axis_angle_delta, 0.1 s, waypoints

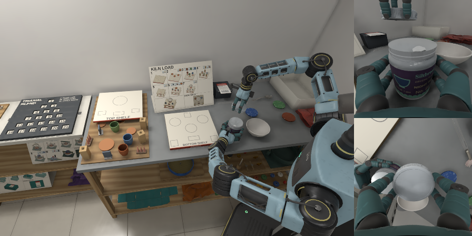R 467 -310 150, 0 0 -100, 1 -100 0, 70, tips 19 -42 131, 19 44 131, -19 45 131, -19 -42 131. L 439 -222 51, -6 -99 -9, -100 6 0, 77, tips 19 45 131, 19 -47 131, -19 -47 131, -19 45 131. Base. Camera 302 613 918, 38 -58 -72, -83 -56 2

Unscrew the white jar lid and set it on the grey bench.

right position: 0.3 -1.0 -1.5; rotation: 0.01 0.00 -1.00 23.0; gripper: 5.6; thumb: -0.1 2.7 -0.5; index: 0.0 -4.1 -1.0; middle: 0.0 -4.2 -0.9; ring: 0.0 4.0 -1.0
left position: -0.1 -0.1 0.0; rotation: 0.19 0.83 -0.52 0.1; gripper: 6.2; thumb: 0.0 -2.6 -0.4; index: 0.0 4.0 -0.7; middle: 0.0 3.9 -0.7; ring: 0.0 -3.8 -0.7
base: 0.0 -0.1 0.0
